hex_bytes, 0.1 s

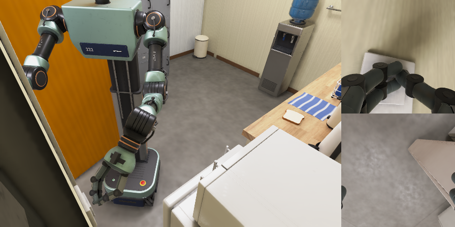R -601 572 474, 0 100 0, 99 0 -11, 126, tips 0 -75 146, 12 74 147, -12 74 147. L -180 542 296, -44 59 -68, 86 7 -50, 0, tips 0 6 145, 12 -3 146, -12 -3 146. Camera 1735, 1 63 77, 100 -2 0

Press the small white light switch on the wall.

8008008008008008000008008008008008008008008008007EE7F9817800800800FF1800800800800800800800800800
